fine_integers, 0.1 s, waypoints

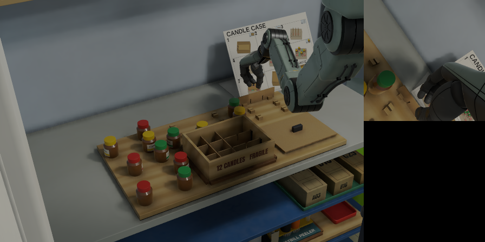R 677 -413 955, -3 -23 -97, 100 -8 -1, 17, tips 19 38 148, 31 74 150, 9 74 150, -13 48 80. Base. Camera -394 895 1860, 64 -55 -54, -68 -74 -5
67698,-41306,95529,21834,20273,-2616,1727,1915,3794,14841,3076,7423,14995,855,7439,14990,-1331,4846,7964,0,0,0

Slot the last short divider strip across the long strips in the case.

69728,-45646,93748,23539,18036,-3101,1761,1916,3759,14837,3077,7447,14969,857,7446,14987,-1334,4845,7973,13,0,-1
